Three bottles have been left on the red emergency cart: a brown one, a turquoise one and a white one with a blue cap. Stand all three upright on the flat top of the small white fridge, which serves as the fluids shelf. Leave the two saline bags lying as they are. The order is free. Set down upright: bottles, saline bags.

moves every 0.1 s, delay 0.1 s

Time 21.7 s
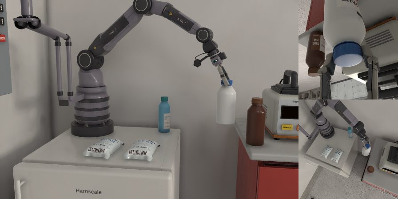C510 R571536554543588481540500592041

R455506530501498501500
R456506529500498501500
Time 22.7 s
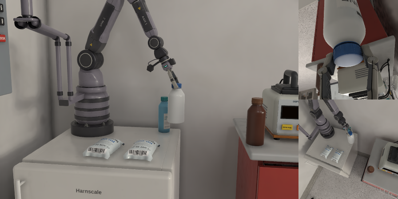C510 R526544585545588486529500596041

R474515518500497500500
R482518512
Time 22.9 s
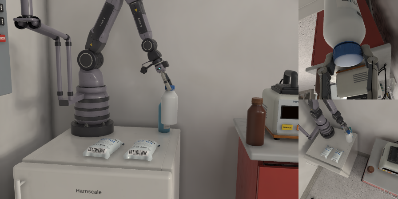C510 R521547589546588487528500596041

R488520507
R494517504
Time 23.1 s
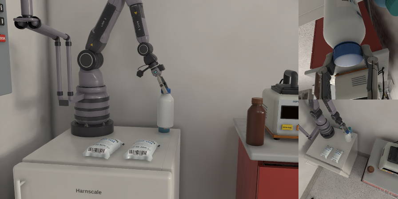C510 R518552590546588487527500596041

R497513502
R499507500
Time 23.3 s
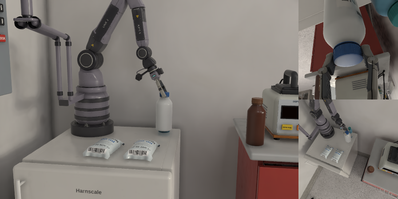C510 R517555591546588487527500596041

hold
hold
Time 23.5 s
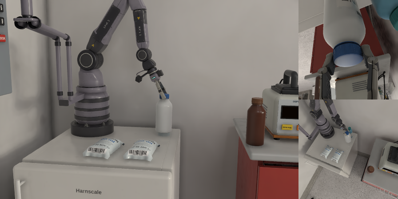C510 R517556591546588487527500596041

hold
R500505500
R500511500
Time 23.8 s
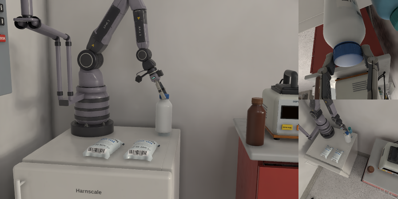C510 R517556591546588487527500596041

R500513501
R499511501
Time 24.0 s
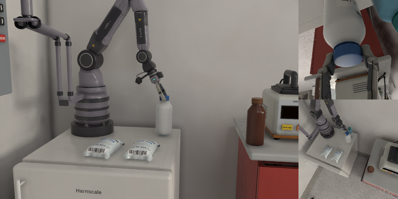C510 R517559591546588487527500596041

R499508500
R500505500
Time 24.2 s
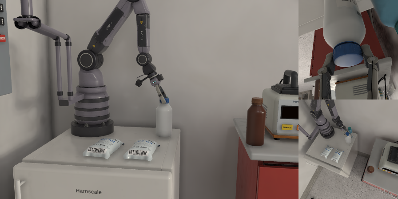C510 R517562591546588487527500596041

R500503500
hold
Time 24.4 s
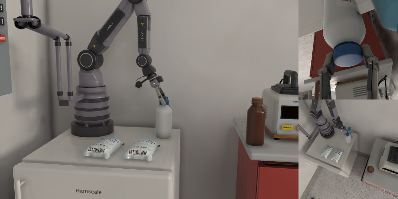C510 R517562591546588487527500596041

hold
R500501500500500501527
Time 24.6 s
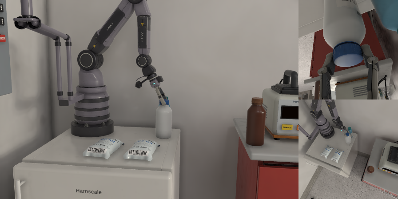C510 R517562591546588487527500596041

R500500500
hold
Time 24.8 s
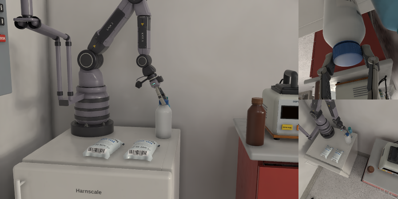C510 R517562591545588487527500596047

hold
R500500500
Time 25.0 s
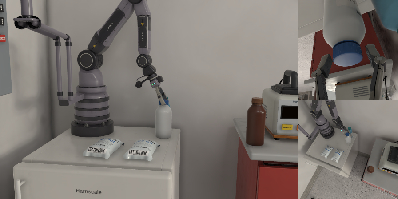C510 R517562591545588487527500596064

hold
hold
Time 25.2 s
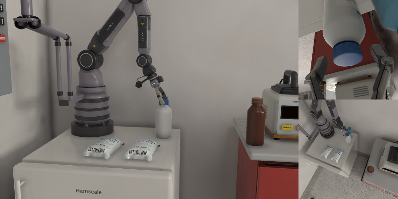C510 R517562591545588487527500596068

hold
R499489500
R499476500
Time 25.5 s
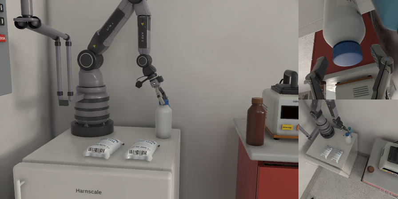C510 R517561591545588487527500596068

R502464496500500499500
R507458490500502499500
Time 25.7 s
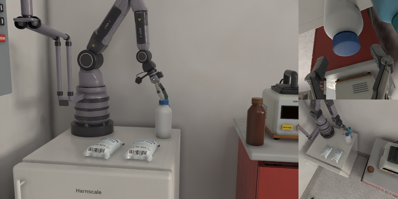C510 R517554590546588487527500596068

R515461480500504498500
R523469471499506496500
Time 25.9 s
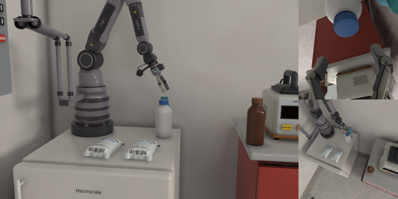C510 R520545587546587486530500596068

R530481464498507496500
R534490461498507496500
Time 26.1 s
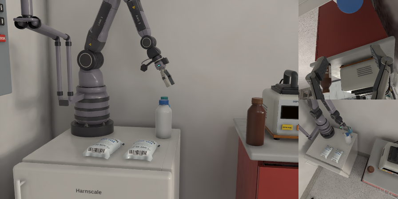C510 R526540579548586482534500594068

R535495460499507496500
R534496459499507496500
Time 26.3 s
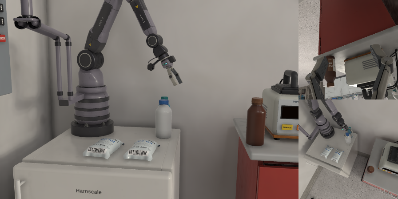C510 R534539571550584479539500592068

R534496459498506497500
R534496459498505497500
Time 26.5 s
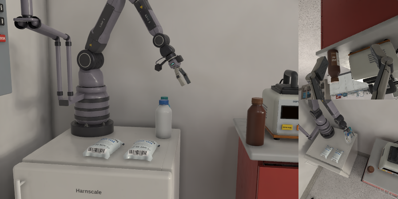C510 R541538562550583476543500590068

R534496459498505496500
R534497458498504496500
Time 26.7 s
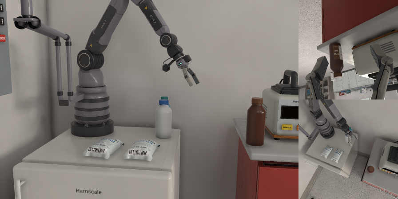C510 R548537553551581473547500588068

R534497459498504497500
R535496459498504497500
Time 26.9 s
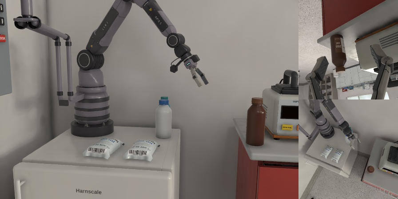C510 R556537545552580470549500587068

R535496460498504496500
R534496459498503496500
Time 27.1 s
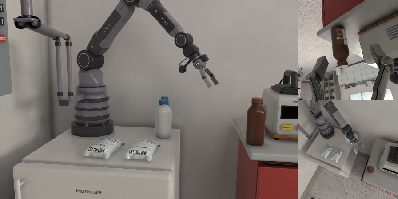C510 R563536536553578468552500586068

R533497461498503497500
R532497463498503497500
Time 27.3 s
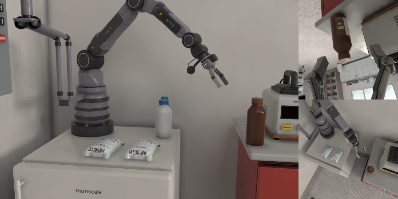C510 R570535528554577466553500585068

R528497467498502497500
R524497472499501498500
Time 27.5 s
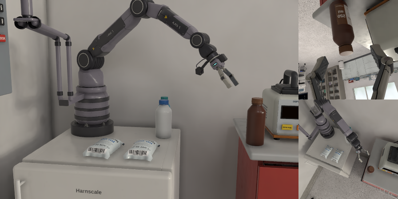C510 R576534520555575464555500584068

R519497478499501499500
R514498483
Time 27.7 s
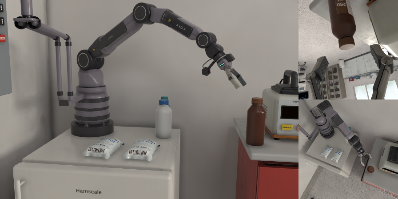C510 R580534515555575463555500583068

R508499491
R503500497
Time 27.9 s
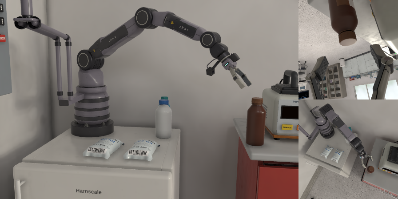C510 R582534513555575463555500583068

hold
hold
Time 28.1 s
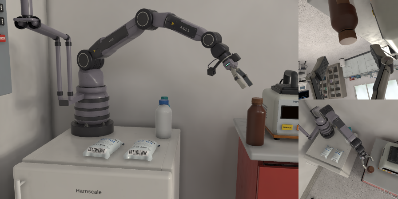C510 R582534513555574463555500583068

R507507496
R513515491
R516522489
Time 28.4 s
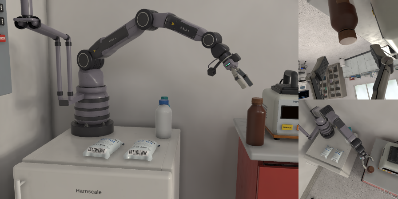C510 R584536512556574463555500583068

R515522490
R511520493
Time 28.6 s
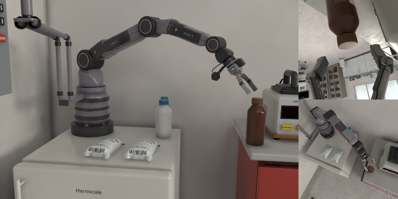C510 R587540509555575463555500583068

R507515496500501500460
R504509497500501499460
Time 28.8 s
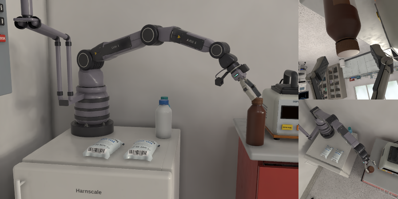C510 R589544508555575463556500583068

R502504499500500500460
R501501499500500500460
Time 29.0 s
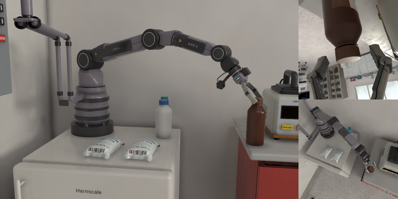C510 R590546508556574463556500583059

R501500500500500500460
R500500500500500500460
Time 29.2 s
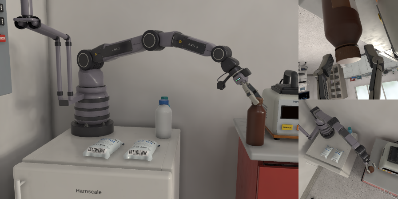C510 R590546507555574463556500583042

R500500500500500500462
hold
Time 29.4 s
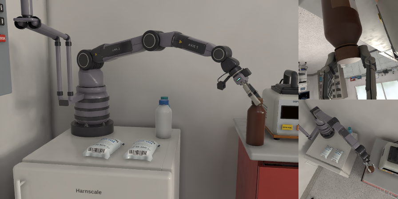C510 R590546508555574463556500583035

hold
R499488500
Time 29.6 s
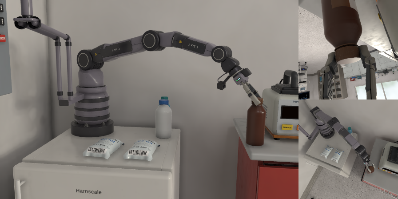C510 R590546508555574463556500583034

R497477502
R489475508
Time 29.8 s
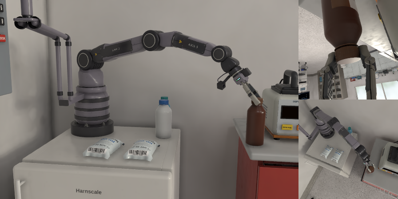C510 R590543508555574463556500583034

R479483516
R472488522500499500500
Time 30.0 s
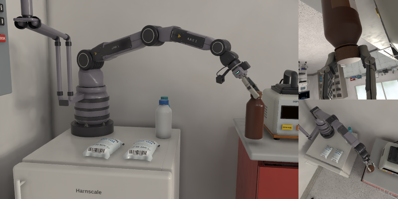C510 R587539510555574463556500583034

R464496527
R457503532
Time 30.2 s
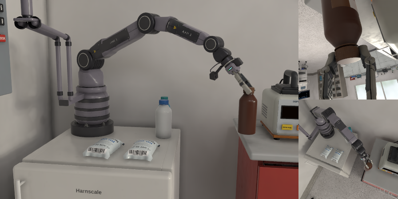C510 R581537515556574463555500583034

R454506534
R454507535500499501500
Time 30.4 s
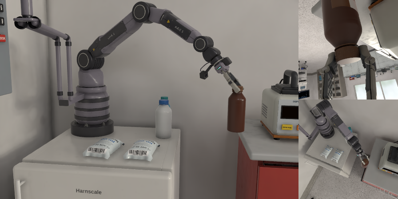C510 R572538522556574463555500583034

R454508534
R454508534
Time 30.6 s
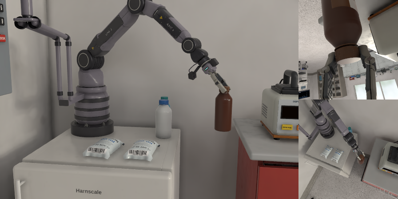C510 R562539529556574463555500584034

R454507535500499500500
R456507534500498500500
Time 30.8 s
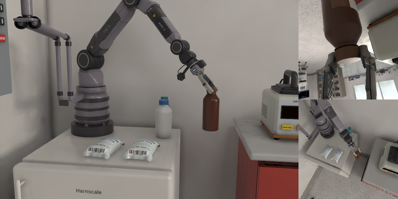C510 R552541536556574463555500584034

R458507532501494501500
R461506529501489501500
